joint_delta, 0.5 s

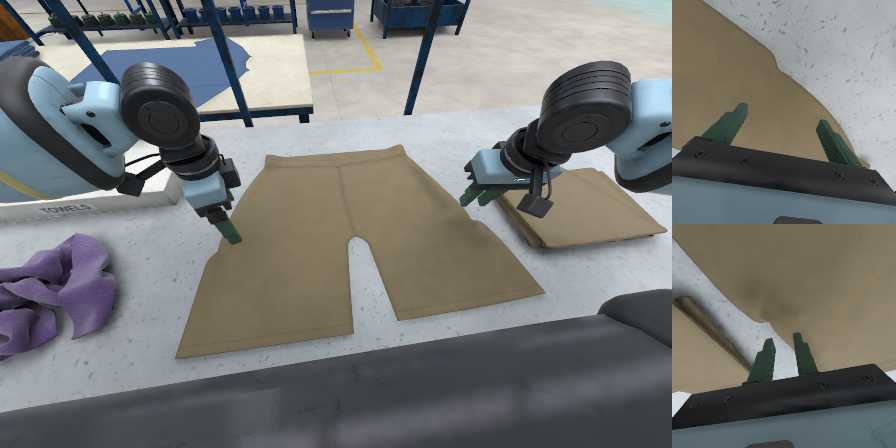R joints 134 70 -99 126 83 -84 63, 459 -324 76, 22 -3 -98, 12 99 -1, 26. L joints 124 37 -89 107 93 -92 -6, 491 153 69, 0 0 -100, 97 25 0, 96. Torso joints 342. Base. Head -8 55. Camera 207 -11 411, 57 -8 -82, -14 -99 0

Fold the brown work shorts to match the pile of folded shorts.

R527403503428509515492509 L529575510620536486720496 T499
